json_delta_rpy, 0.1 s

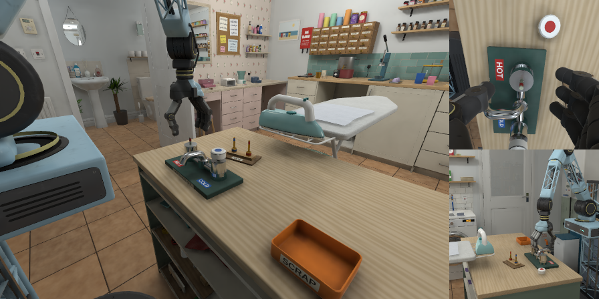R 516 211 148, 1 0 -100, 100 -3 1, 93, tips 0 -57 176, 30 54 178, 0 60 178, -30 54 177. Camera 129 -455 386, 59 70 -40, 76 -65 -1

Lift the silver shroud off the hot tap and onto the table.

{"arm": {"position": {"x": -1.6, "y": -1.0, "z": 0.0}, "grip": 0.60}}
